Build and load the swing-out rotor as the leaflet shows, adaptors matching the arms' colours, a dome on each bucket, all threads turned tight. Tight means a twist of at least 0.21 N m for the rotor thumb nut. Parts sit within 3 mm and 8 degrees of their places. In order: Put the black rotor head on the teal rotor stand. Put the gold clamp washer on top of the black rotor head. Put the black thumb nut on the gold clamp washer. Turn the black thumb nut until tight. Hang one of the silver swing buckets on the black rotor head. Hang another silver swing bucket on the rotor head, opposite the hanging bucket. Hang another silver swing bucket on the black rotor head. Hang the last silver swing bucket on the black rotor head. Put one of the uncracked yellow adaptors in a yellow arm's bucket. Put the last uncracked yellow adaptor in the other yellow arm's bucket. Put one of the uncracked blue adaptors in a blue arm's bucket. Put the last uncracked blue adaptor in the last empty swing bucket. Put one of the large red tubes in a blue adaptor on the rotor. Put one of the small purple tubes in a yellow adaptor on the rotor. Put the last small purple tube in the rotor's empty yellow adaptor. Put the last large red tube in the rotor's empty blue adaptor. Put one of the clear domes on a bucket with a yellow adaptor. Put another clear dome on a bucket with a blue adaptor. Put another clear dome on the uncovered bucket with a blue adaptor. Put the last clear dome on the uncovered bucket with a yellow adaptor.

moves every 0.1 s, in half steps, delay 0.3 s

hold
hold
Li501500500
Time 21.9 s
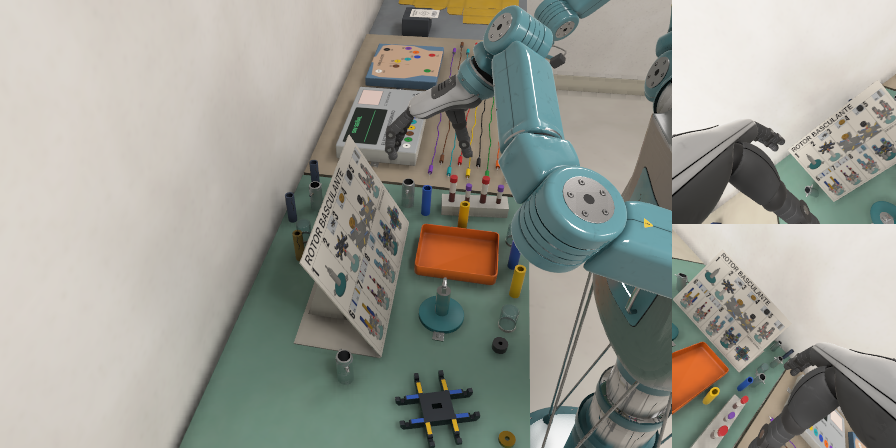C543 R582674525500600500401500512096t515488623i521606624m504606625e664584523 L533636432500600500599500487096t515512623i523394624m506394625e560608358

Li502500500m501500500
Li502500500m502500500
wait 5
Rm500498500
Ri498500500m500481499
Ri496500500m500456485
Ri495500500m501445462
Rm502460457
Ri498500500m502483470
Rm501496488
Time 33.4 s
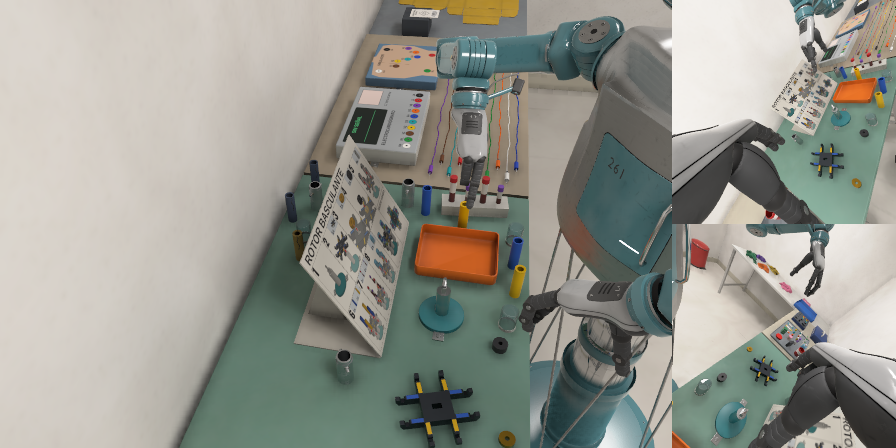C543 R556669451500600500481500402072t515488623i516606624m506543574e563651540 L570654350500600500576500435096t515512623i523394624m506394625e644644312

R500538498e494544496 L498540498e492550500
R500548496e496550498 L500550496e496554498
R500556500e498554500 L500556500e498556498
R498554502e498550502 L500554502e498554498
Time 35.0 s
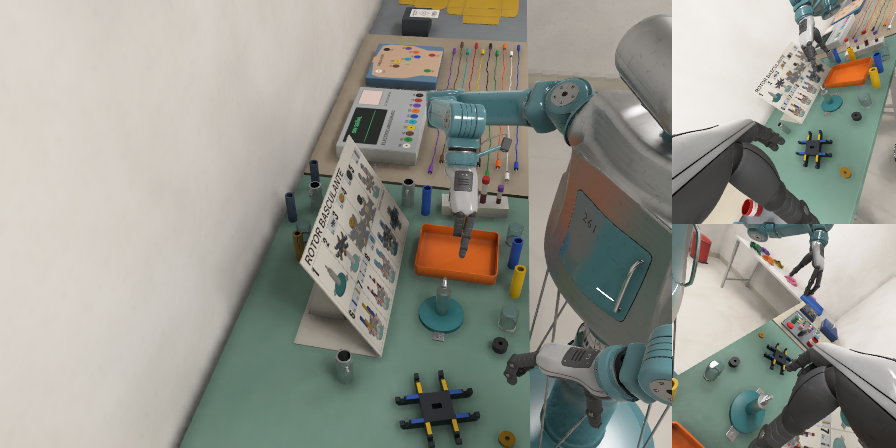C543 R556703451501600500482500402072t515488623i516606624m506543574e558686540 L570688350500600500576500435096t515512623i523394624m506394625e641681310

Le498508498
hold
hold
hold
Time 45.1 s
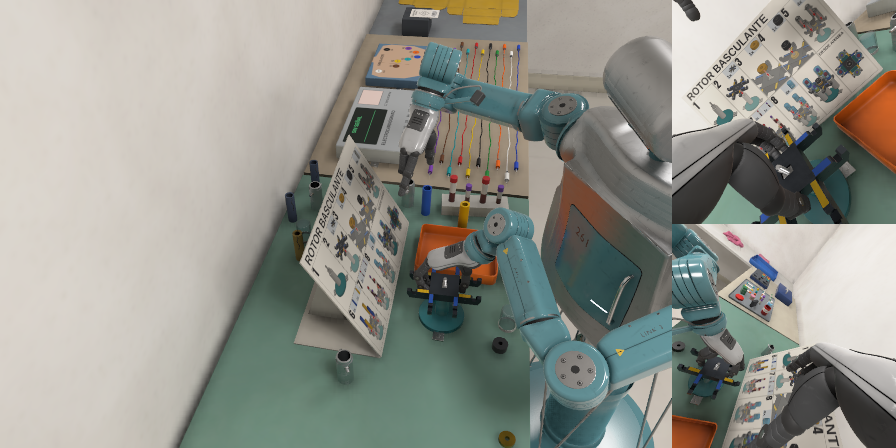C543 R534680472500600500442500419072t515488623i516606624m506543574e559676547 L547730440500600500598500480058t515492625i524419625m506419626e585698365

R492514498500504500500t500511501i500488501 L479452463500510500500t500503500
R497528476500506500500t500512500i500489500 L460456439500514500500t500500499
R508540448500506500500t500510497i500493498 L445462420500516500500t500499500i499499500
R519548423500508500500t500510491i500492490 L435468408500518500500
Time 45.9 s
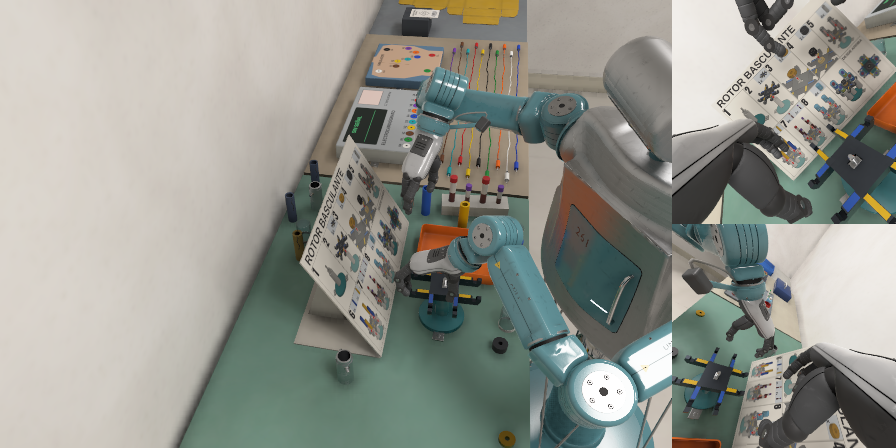C543 R536691458501600501437501423037t516511616i516581616m506543574e552682538 L532713419500600500594500465069t515495624i524412625m506412625e588689349

R531556407500508502500t500501500i500499499 L445466406500520500500
R531558409500508502500t500506500i501494498m500500498 L453464420500518500500
R531558411500508500500t500502499i500499499m500501500 L464464441500514502500
R529558411498508500500t501505498i501495499m500500499 L479478469500508502500
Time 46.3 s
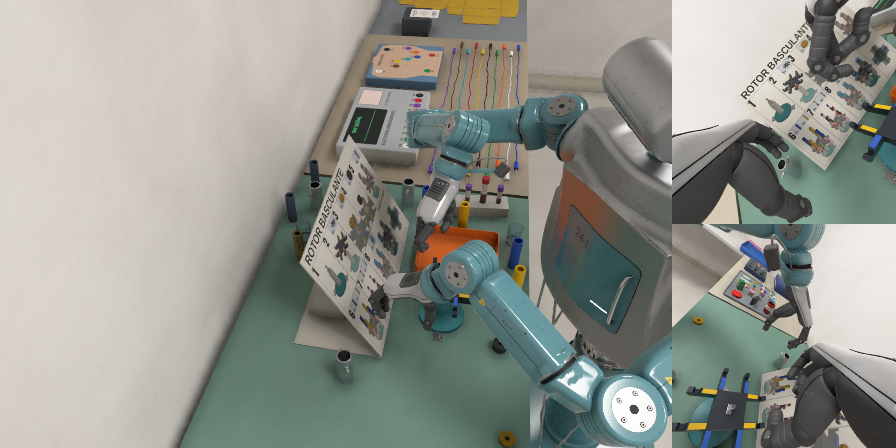C543 R542702438501600500432501427028t516517607i516576608m506543574e544689519 L520707400501600500588500452068t515495625i523412625m506412625e590683341

R529560411498508500500t501499499i500501501m500500501
R531562411500508500500 L500500500
R531564413500508500500
R531564415498508502500
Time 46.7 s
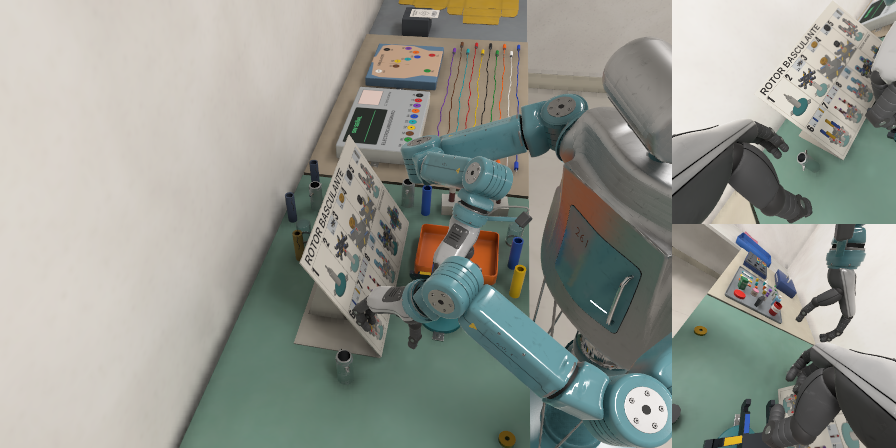C543 R548715420501600500428501431022t516521606i517573607m506544574e543696499 L515702392500600500584500446068t515495625i523412625m506412625e590680340

R531566415498508502500e525526425
R531566415498508500500e529522425
R531566415500508500500
R531566417500510500500
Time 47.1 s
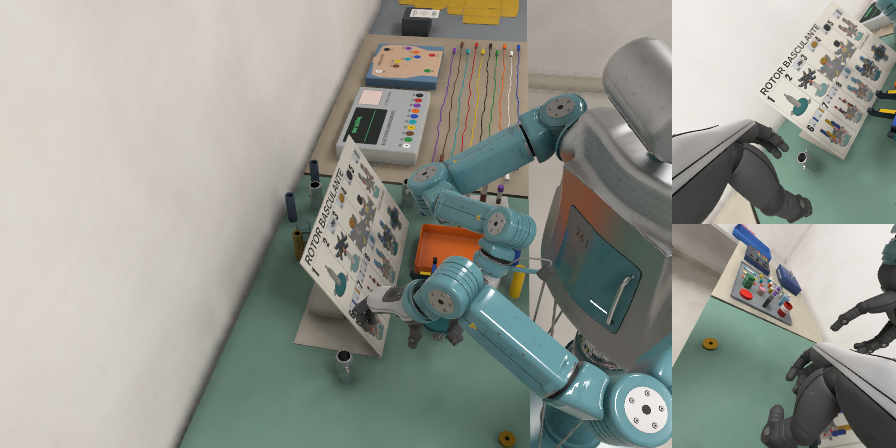C543 R555728401500600500424500435025t517519606i517575608m506544574e547703482 L515702392500600500584500446068t515495625i523412625m506412625e590680340

R531564415498510500500e537510425
R533562415498510500500e529484423
R531558419498510500500e531478423
R524548431498508500500e536490437
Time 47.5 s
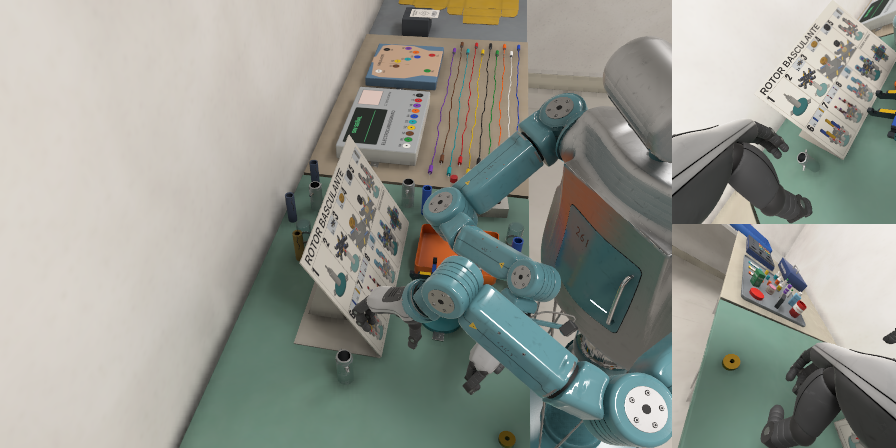C543 R562741384501600501420501441025t517519606i517575608m506544574e555707466 L515702392500600500584500446068t515495625i523412625m506412625e590680340

R516534449498508500500
R507518474
R502506492 L500500500
hold
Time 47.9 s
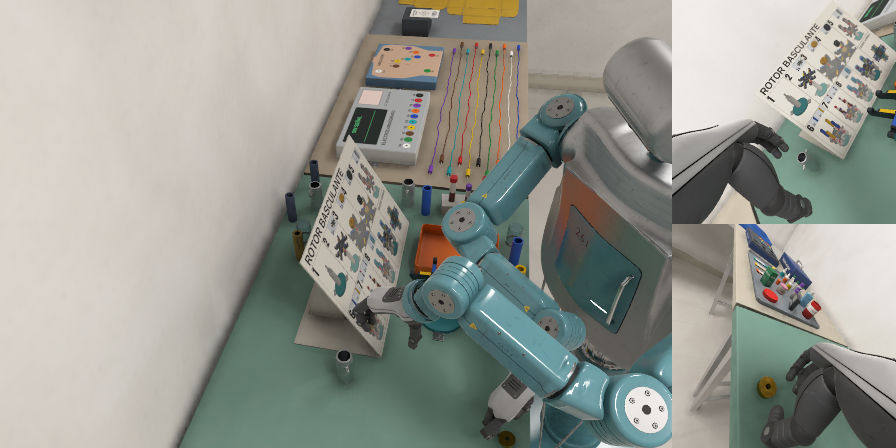C543 R567751369500600500416500446025t517519606i517575608m506544574e562704452 L515702392500600500584500447068t515495625i523412625m506412625e590680340

hold
hold
hold
R498512496
R498522494
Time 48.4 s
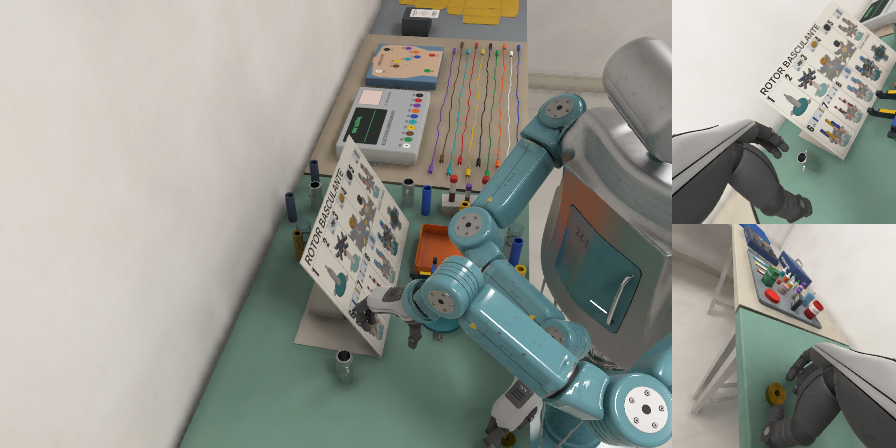C543 R567752368500600500415500447025t517519606i517575608m506544574e563704451 L515702392500600500584500446068t515495625i523412625m506412625e590680340

R500524496
R500518498
R500510500
R500508500
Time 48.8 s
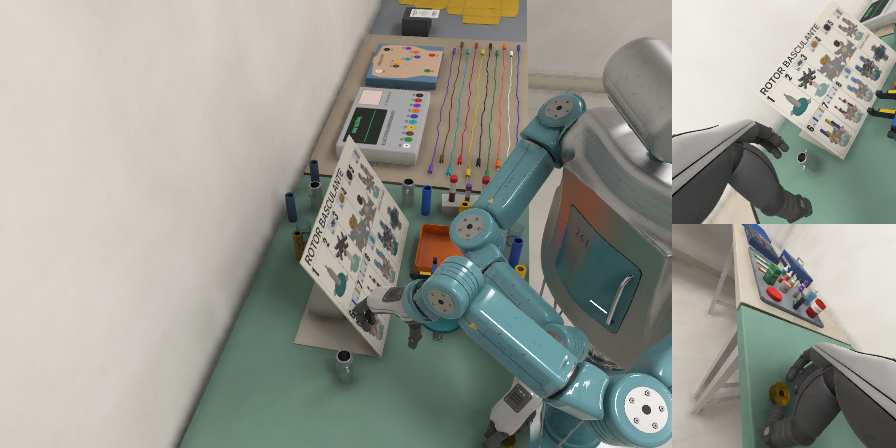C543 R567756367500600500415500447025t517519606i517575608m506544574e564706451 L515702392500600500584500446068t515495625i523412625m506412625e590680340

hold
Rt500502500i500498501
Rt500504500i500496501
hold
Ri500496501
Rt501502501i501496501
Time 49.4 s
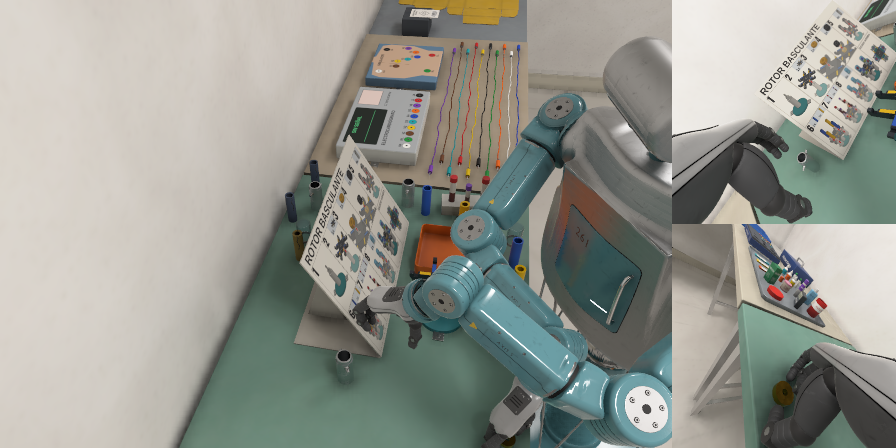C543 R567756367500600499415499447024t516520606i517573607m506544574e564706451 L515702392500600500584500446068t515495625i523412625m506412625e590680340

Rt501502501i501496501
Rt501503501i501496501
Rt501504500i500496500
Rt501504500i500496500
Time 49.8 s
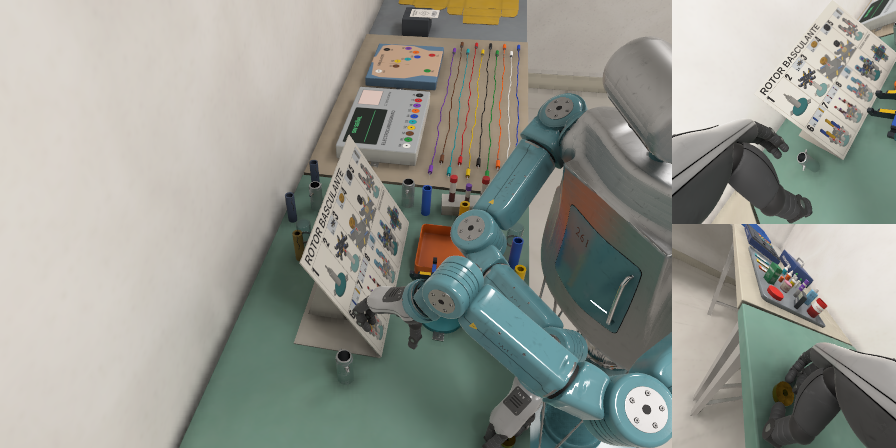C543 R567756367500600499416499446018t516523606i517568607m506544574e564706451 L515702392500600500584500446068t515495625i523412625m506412625e590680340

Rt500500499i499499500
Rt500502499i500498499m500500497
R500508502
Rt500503500i500497500m500500497
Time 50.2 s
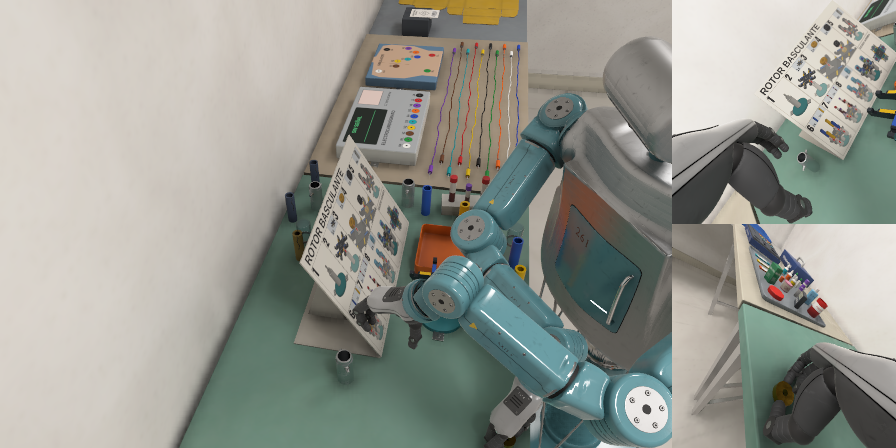C543 R567756367500600499416500446015t517525606i518565607m506544574e564706451 L515702392500600500584500446068t515495625i523412625m506412625e590680340

Rm500500497
hold
Rm500500497
hold
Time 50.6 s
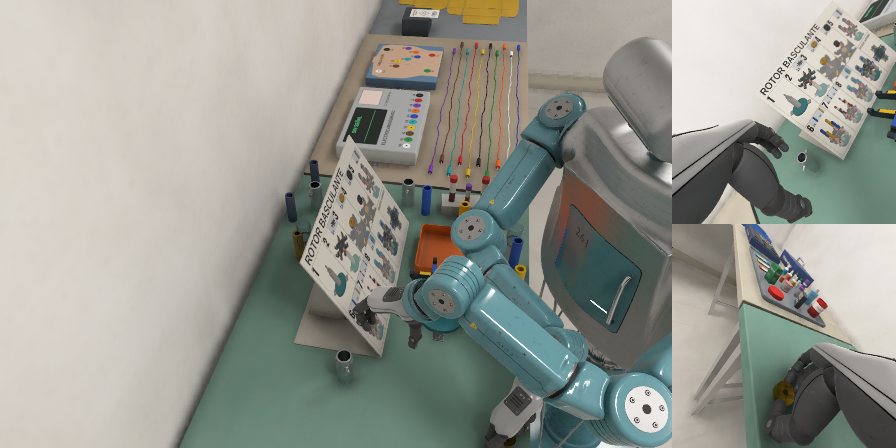C543 R567756367500600499416500446014t517526606i517566607m506544570e565706451 L515702392500600500584500446068t515495625i523412625m506412625e590680340

Rm500500497
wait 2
Rm500501498
hold
R498506502
R498500502
R498492502
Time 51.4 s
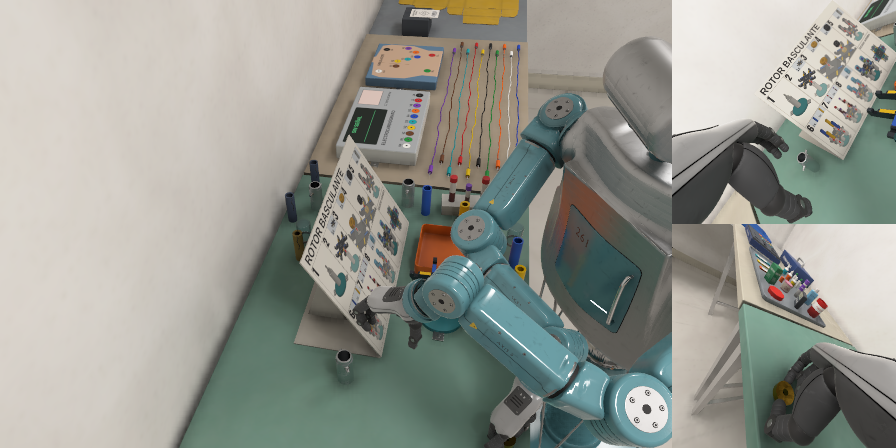C543 R567756367500600499416500446014t517526606i517566607m506545565e564706451 L515702392500600500584500446068t515495625i523412625m506412625e590680340

R498484502
R502476506500496500500i501495498
R505470524500488500500
R504462544500480500500e458486544
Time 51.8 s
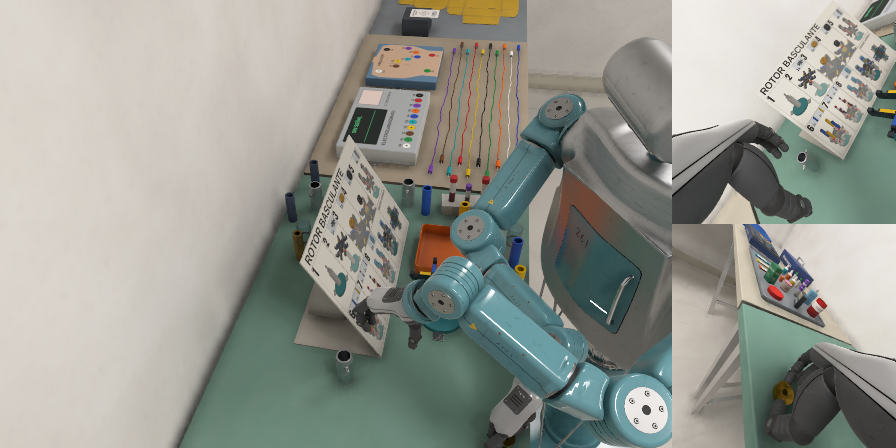C543 R567755367500600500416500447014t517526607i517566608m506545564e564706451 L515702392500600500584500446068t515495625i523412625m506412625e590680340

R496450566500472500500i501496498e442478564
R487438581502468500500
R479436589502466498500
R473440591502466498500
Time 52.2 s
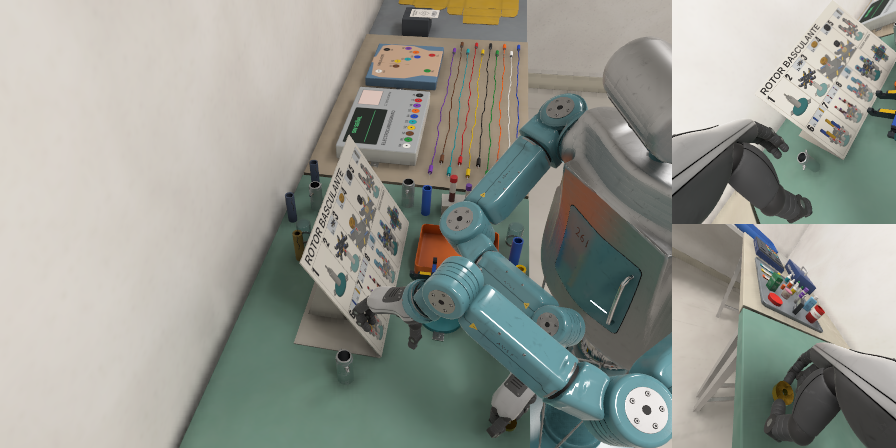C543 R568747376500600499423499436014t517526607i518566608m506545564e556703459 L515702392500600500584500446068t515495625i523412625m506412625e590680340

R467446595502468498500
R465450597502468500500e462460617
R466458599500468500500e472458625
R464464601500468500500 L504502502500502500500t500498500i500503500m500503500
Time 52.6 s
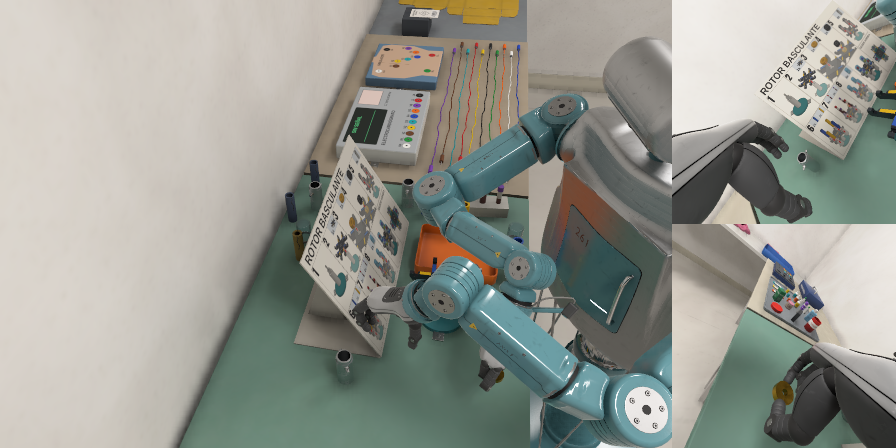C543 R562734395500600500441500420014t517526607i518566608m506545564e545697480 L515702392500600500584500446068t515495625i523412625m506412625e590680340

R464472603502468498500 L518510507500510500500t500492500i500508500m500508500
R464474605502468498500 L538518513500518500500t500499500i500501500m500501500
R466480605500470498500 L565532514500524500500t500495500i500502500m500502500
R466484601500470500500 L585546513500528498500t500499500i500502500m500503500
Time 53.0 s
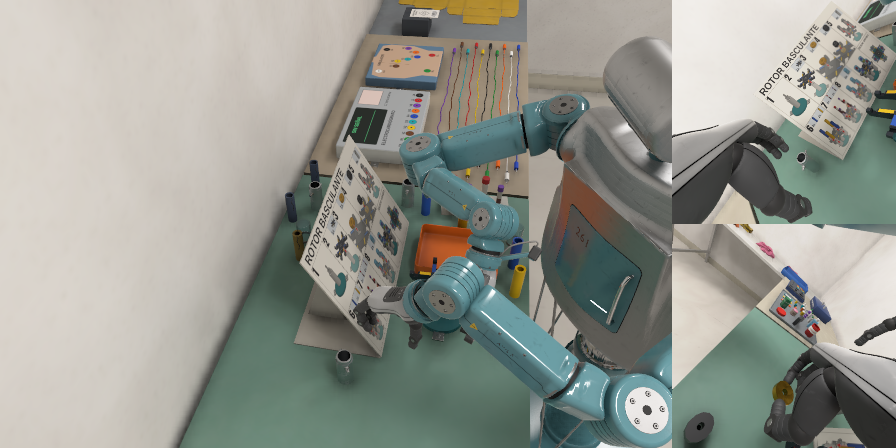C543 R555727415500600500460500408014t517526607i518566608m506545564e541690507 L517703392500600500583500444063t515493625i523415625m506415626e591681340

R471492585502472500500 L592554511500530498500t500496500i500505500m500505500
R478496563500478500500 L595556513500532498500t500496500i500505500m500505500
R487498534500486498500 L595558515500530498500t500496500
L595558519500530498500t500500499i500501500m500501500e549534470
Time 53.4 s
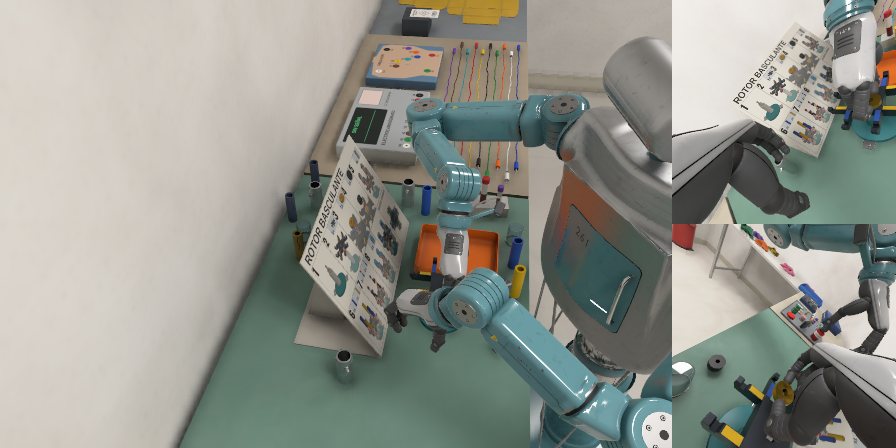C543 R549724436500600500481500402014t517526607i518566608m506545564e549683531 L532711395500600500571500430056t515489625i523418625m506419626e599689333

L591560523500528500500t500496499i500503499m500503499e545530476
L589562527500528498500t500499500i500501500m500501500
L585564535500530498500t500497500i500501500m500502500
L580564541500530498500t500500501i500499500m500499500
